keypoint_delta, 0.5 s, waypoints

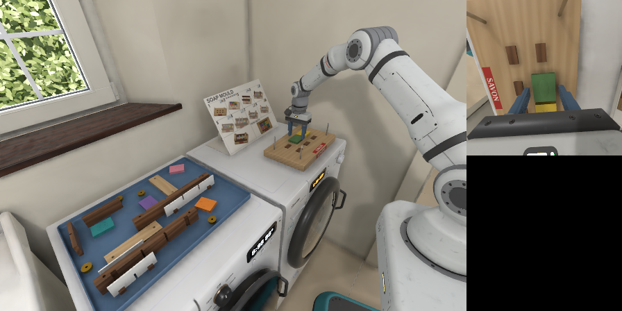R 277 506 934, 0 100 -1, -74 0 68, 58. Base. Camera 1424, -4 54 84, 100 7 0

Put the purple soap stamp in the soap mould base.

R500426500500499500500499500
